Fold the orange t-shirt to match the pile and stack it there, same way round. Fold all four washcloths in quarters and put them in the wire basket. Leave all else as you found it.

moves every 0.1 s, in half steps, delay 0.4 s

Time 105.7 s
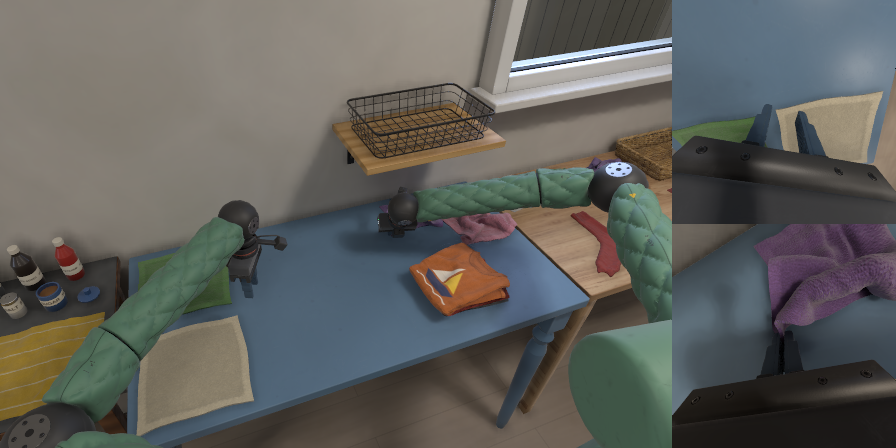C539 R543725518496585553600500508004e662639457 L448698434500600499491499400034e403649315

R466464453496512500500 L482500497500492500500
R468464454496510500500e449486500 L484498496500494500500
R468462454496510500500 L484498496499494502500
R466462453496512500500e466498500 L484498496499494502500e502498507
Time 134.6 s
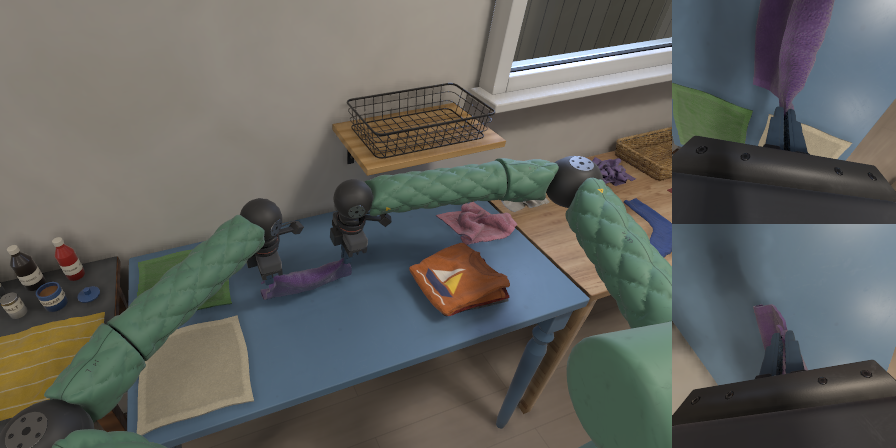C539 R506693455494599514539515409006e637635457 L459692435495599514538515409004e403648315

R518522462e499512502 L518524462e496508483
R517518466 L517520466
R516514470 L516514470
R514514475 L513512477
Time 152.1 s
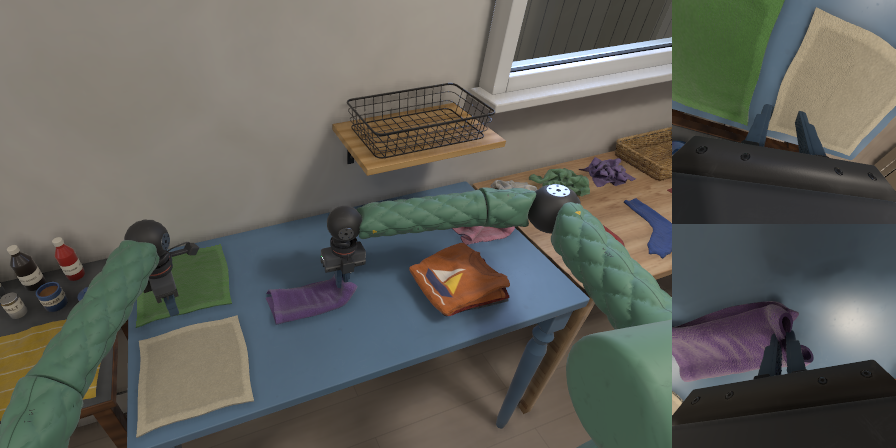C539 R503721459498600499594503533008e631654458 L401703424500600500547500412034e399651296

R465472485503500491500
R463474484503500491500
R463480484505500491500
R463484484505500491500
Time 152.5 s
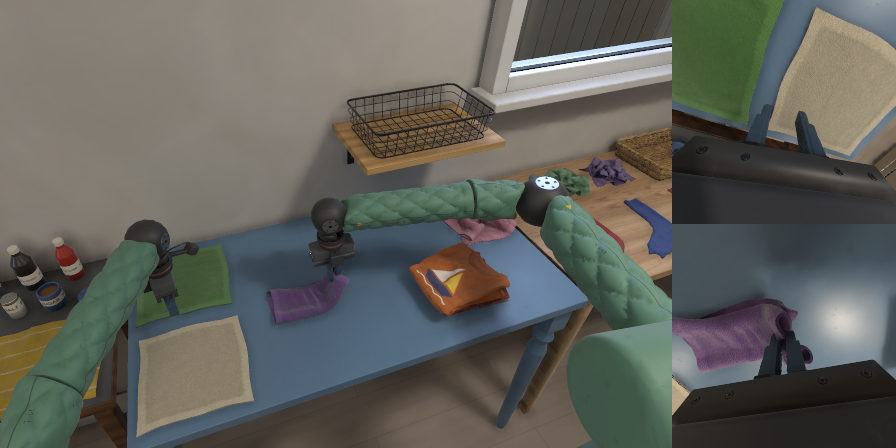C539 R498712457505600501594494533008e622648456 L401703424500600500547500412034e399651297

R469488486503500493500
R479492492502500494500
R493496497
hold
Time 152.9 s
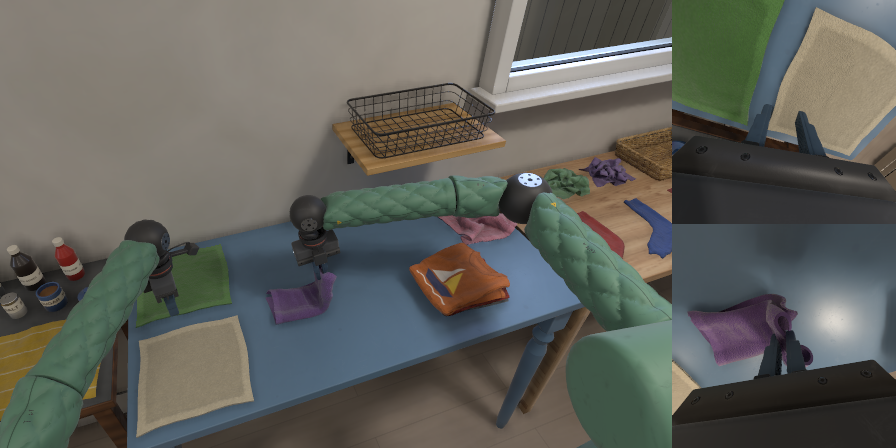C539 R489708454512599504594487532008e610644454 L401703424500600500547500412034e399651297

hold
hold
hold
R495494496501500498500
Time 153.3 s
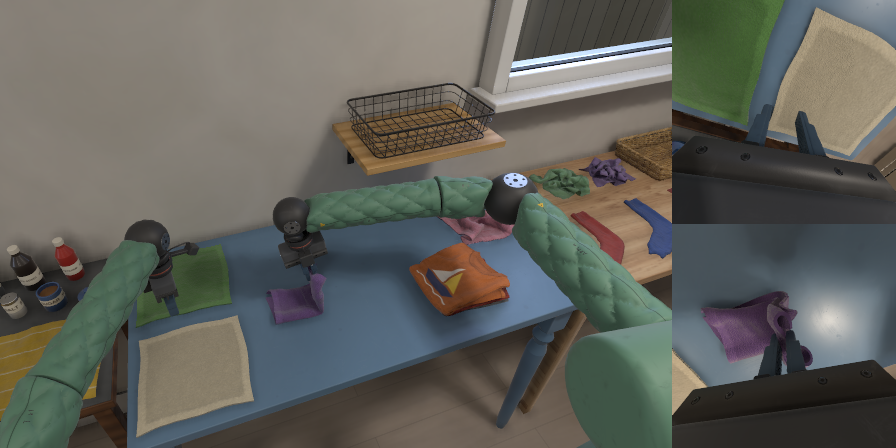C539 R484707452517598506593482532008e602642451 L401703424500600500547500412034e399651297

R488490493501500496500
R476492489505498493500
R467498486507498488500
R464504482506500485500
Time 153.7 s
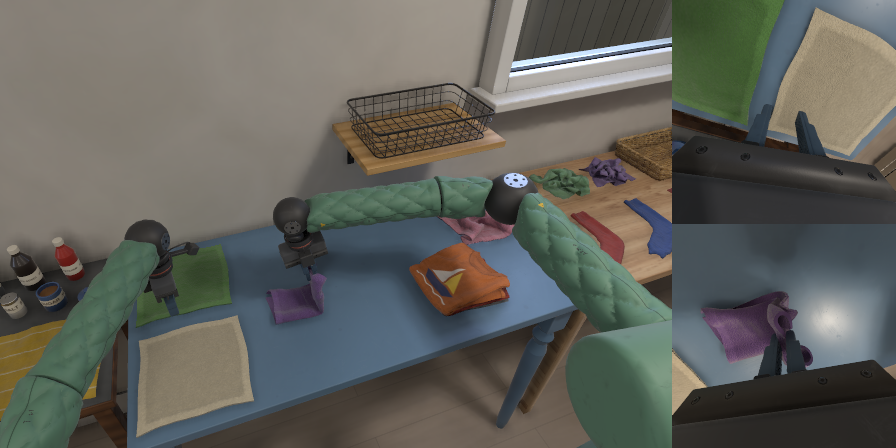C539 R484707452517598506593482532008e602642451 L401703424500600500547500412034e399651297

R463508484506500485500
R467512486506500485500
R469516486506500485500
R473520488507500486500e417500454
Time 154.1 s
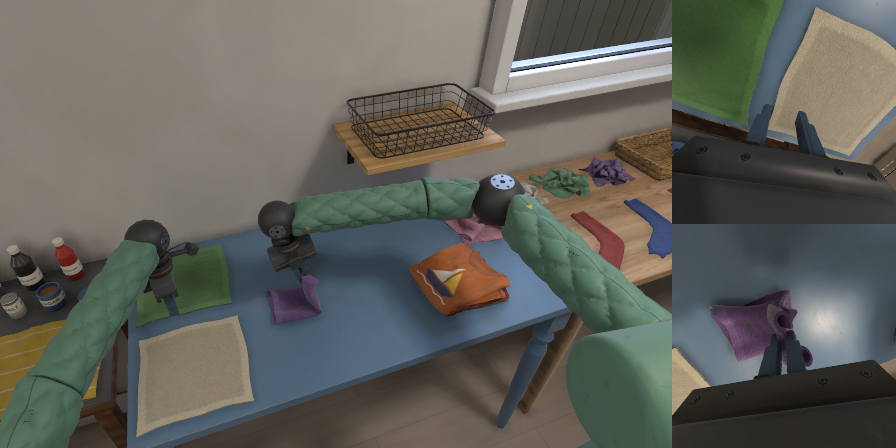C539 R478706450524597509591475532008e594641448 L401703424500600500547500412034e399651296

R474522488508500484500e417490448
R478520490507500486500e424502451
R482524491506500485500 L503496499
R488528493506500485500
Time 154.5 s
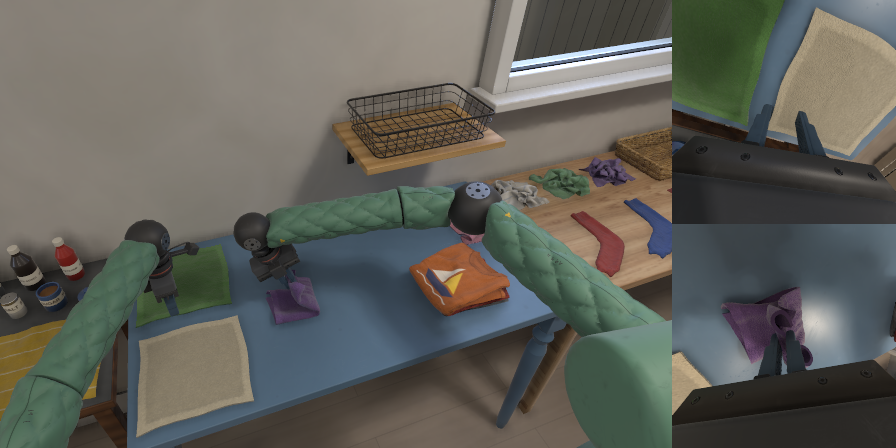C539 R470710447534593512588464531008e580641441 L401703424500600500547500412034e399651297

R489530494506500485500
R493526495505500487500
R498520495505500491500
R503514497505500493500
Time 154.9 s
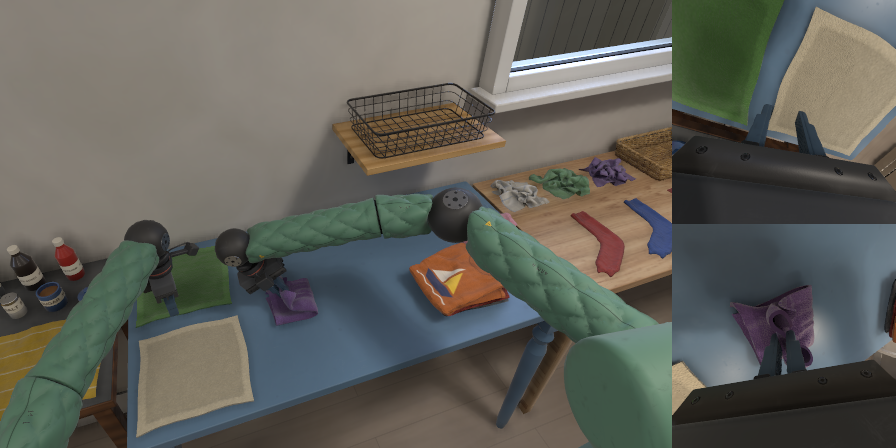C539 R465716445545588516583452529008e567639433 L401703424500600500547500412034e399651297

R503508499
hold
hold
hold
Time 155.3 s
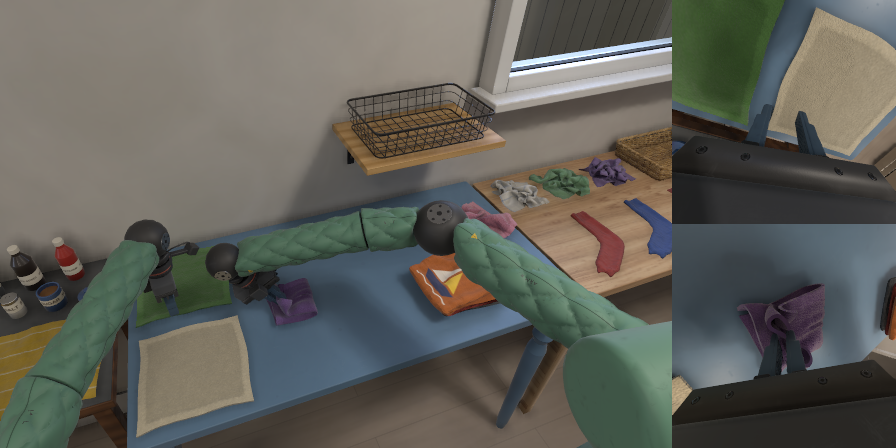C539 R463721445552583519579445527008e559644428 L401703424500600500547500412034e399651297

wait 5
R503496499500500500496
R501494498500500500508
R498494495
R496494494500500500516
R493494495
R491496495499500502500
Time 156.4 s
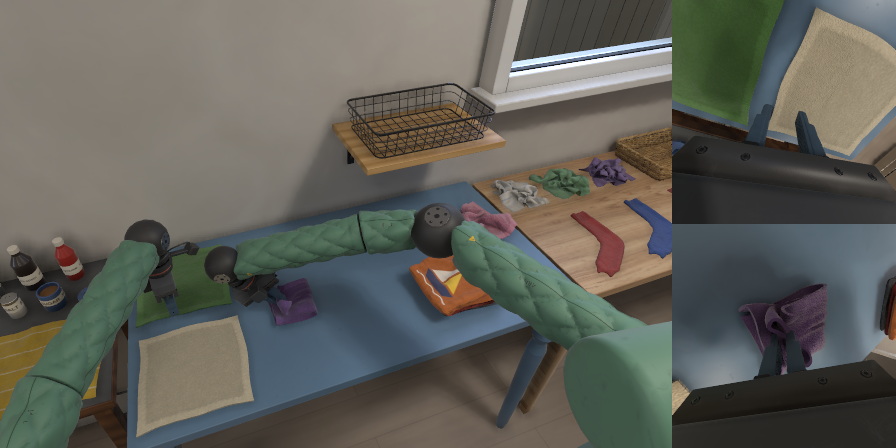C539 R463722445553582519578443527008e558645427 L401703424500600500547500412034e399651297

R488498493498500506500
R484498492497500509500
R480496490496500511500
R479496488497500509503
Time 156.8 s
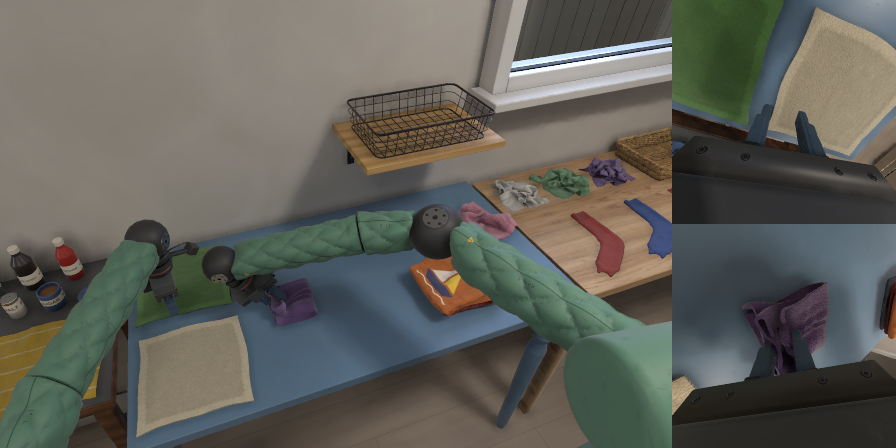C539 R462722444553582519578443527023e556645426 L401703424500600500547500412034e399651297

R479498488497500509500
R478498490497500509505
R483492494496500511500
R488486493496500511503
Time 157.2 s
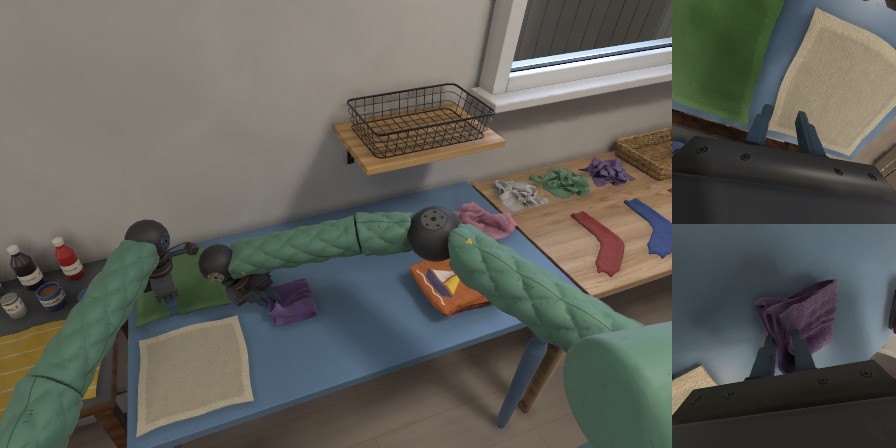C539 R458722443549586517581449528023e556645425 L401703424500600500547500412034e399651297

R491476495497500514500
R492464493497500514503
R493458495495500513500
R497460497495500513504
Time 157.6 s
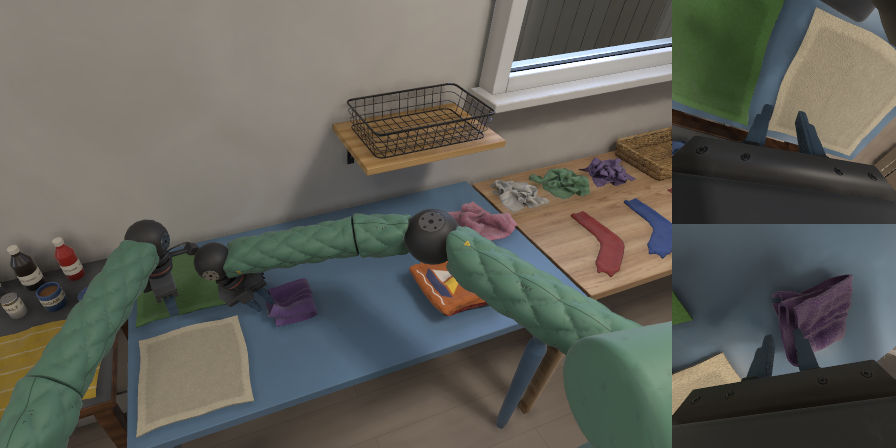C539 R453721441542589515584455529028e555646424 L401703424500600500547500412034e399651297

R506470500494500515500
R520478503494498517505
R539480510491498518500
R554482516491500518505
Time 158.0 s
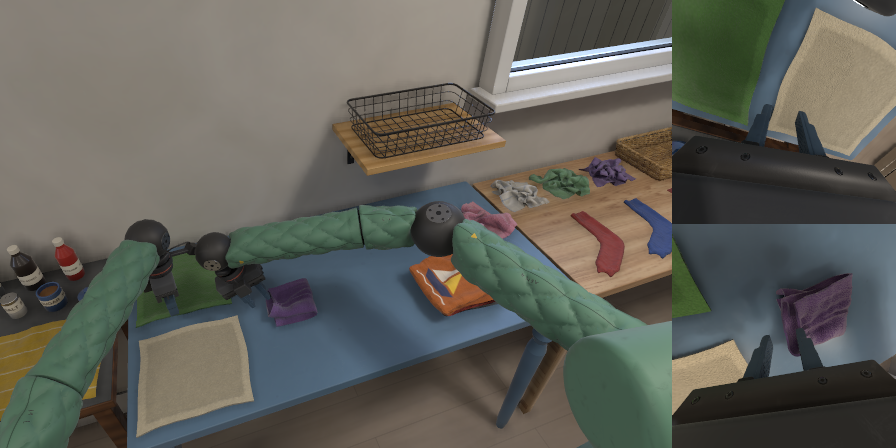C539 R450715440534593512588464530034e558643427 L401703424500600500547500412034e399651297

R563484519493500519500
R566488518492498521500
R558492515491498518500
R552496515492500516500
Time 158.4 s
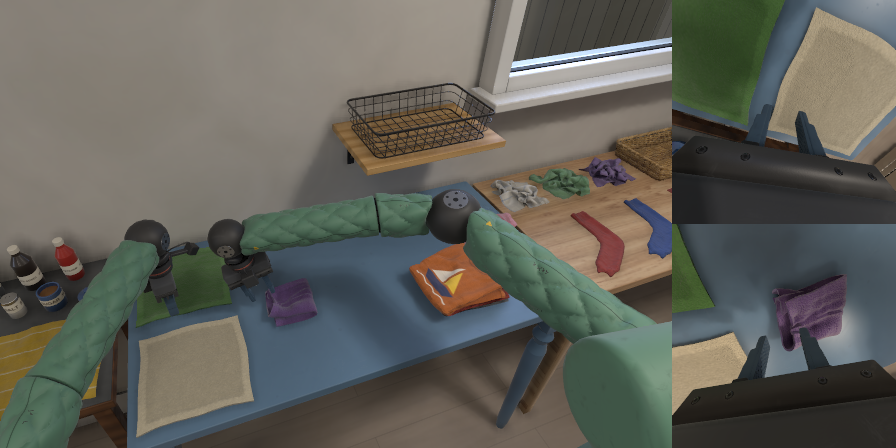C539 R454710441522597508591476533043e569640435 L401703424500600500547500412034e399651297

R546504515494500515500
R544508514494500515503
R542512513493500514500
R540516513493500514500
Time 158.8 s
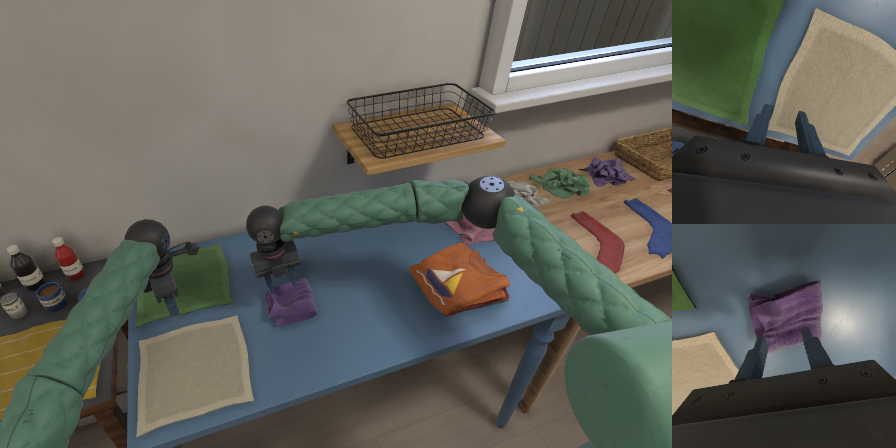C539 R467708445508600503594492534048e589640446 L401703424500600500547500412034e399651297

R534518511494500511500
R527514508497500509500
R518508504
R511504500499500504500e502510501
